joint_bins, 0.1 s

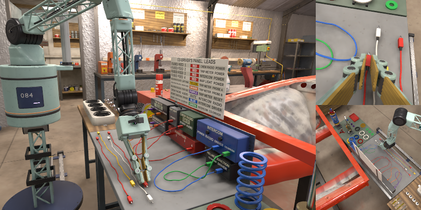R joints -35 70 106 37 -35 -3, 811 401 29, 61 0 -79, 0 -100 0, 11. Torso joints 318. Camera 1513 123 483, -88 42 -23, 42 91 1

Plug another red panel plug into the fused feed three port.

128 128 129 128 128 128 0 128
